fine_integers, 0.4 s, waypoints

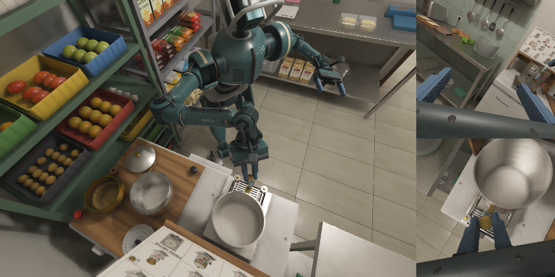R 572 -309 268, 47 -12 -87, -24 -97 1, 21. L 403 286 208, 86 -51 -7, -48 -84 25, 110. Base. Camera 716 -508 863, -49 21 -84, 48 88 -6
57167,-30924,26808,29530,-3588,7689,2064,40329,28644,20751,19594,-2737,17044,11000,0,0,0

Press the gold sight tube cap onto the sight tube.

58597,-31334,26259,29521,-3581,7715,15,40344,28642,20738,19599,-2739,17038,11000,-29,28,1
